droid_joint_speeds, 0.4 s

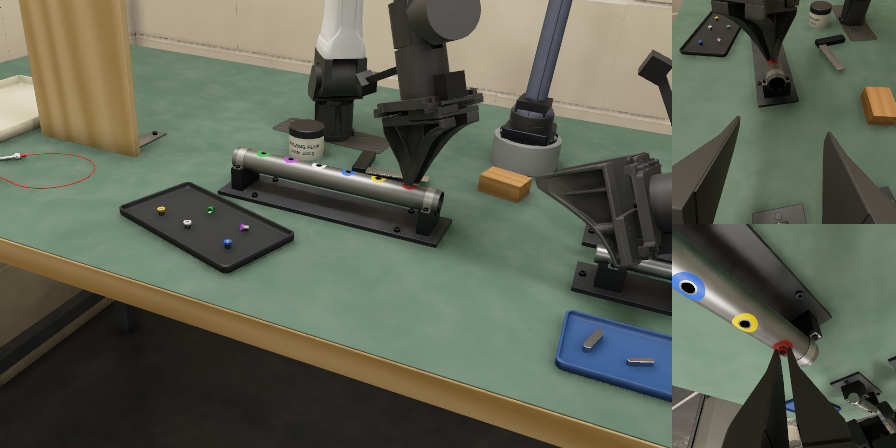R joints 44 3 113 45 83 -19, 288 -75 870, 15 31 -94, -90 44 0, 8. L joints 9 4 136 33 27 85, 285 92 909, -8 -89 -45, -96 18 -19, 75. Camera 977 175 1189, -79 -40 -47, -47 88 4

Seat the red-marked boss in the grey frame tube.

[0.00, 0.00, 0.00, 0.00, 0.02, 0.05, 0.75, 0.00, 0.00, 0.00, 0.00, 0.00, 0.00, 0.00]
